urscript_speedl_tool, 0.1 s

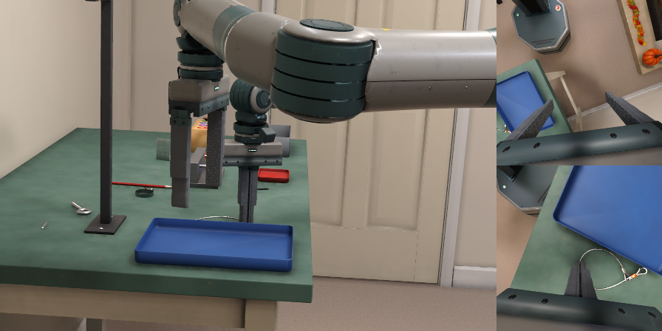R 17 490 1653, 0 100 0, -97 0 -26, 1. L -62 310 1199, 0 100 0, -30 0 -95, 128. Base. Camera 502, 1 22 98, 100 -4 0

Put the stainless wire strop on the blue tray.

speedl(in_tool([0.000, 0.008, -0.133, 0.00, 0.00, 0.00]), a=5) # right
rq_move(254) # right
speedl(in_tool([0.000, 0.000, 0.000, 0.00, 0.00, 0.00]), a=5) # left
rq_move(0) # left
set_base([0.000, 0.000, 0.00])
